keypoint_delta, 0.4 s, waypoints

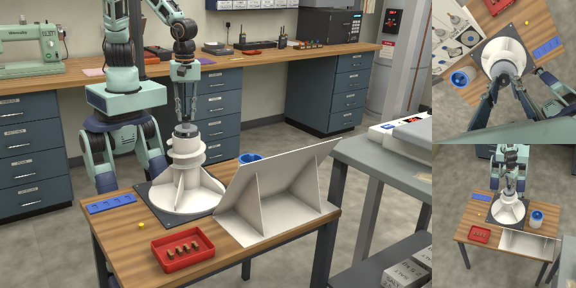R -99 423 1216, 0 100 0, -98 0 -22, 28. Base. Camera 737, 1 40 92, 100 -1 0

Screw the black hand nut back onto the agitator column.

R501500500470499477532499523 B500500500
